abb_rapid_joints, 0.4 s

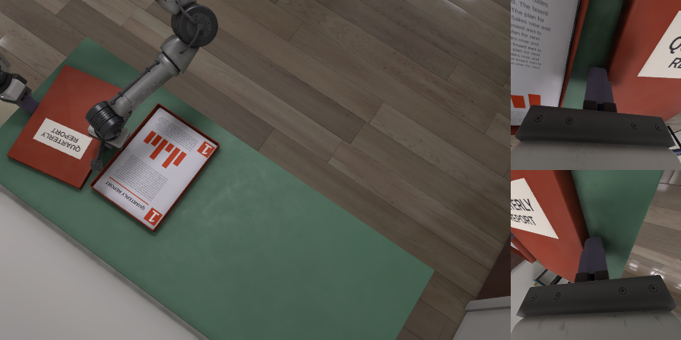R joints -16 24 -41 120 10 -62 84, 244 -67 799, 30 40 -87, -53 -68 -50, 0. L joints 40 35 -79 97 56 -73 23, 404 139 804, -9 -11 -99, -61 -78 14, 0. Torso joints 455. Base. Camera 986 338 2161, -28 13 -95, 24 97 6
T_ROB_R: MoveAbsJ [-16.3,24.4,-41.1,119.9,10.0,-61.6,83.5], vmax, fine, tool0;
T_ROB_R: g_MoveTo 0.0;
T_ROB_L: MoveAbsJ [40.4,35.2,-78.8,96.8,55.5,-73.5,22.6], vmax, fine, tool0;
T_ROB_L: g_MoveTo 0.0;
Set_torso [454.5];
Set_base [0.0,0.0,0.0];

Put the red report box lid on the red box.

T_ROB_R: MoveAbsJ [-15.8,23.7,-41.2,120.6,9.9,-63.2,83.6], vmax, fine, tool0;
T_ROB_R: g_MoveTo 0.3;
T_ROB_L: MoveAbsJ [40.6,35.1,-78.7,98.2,55.4,-74.5,23.8], vmax, fine, tool0;
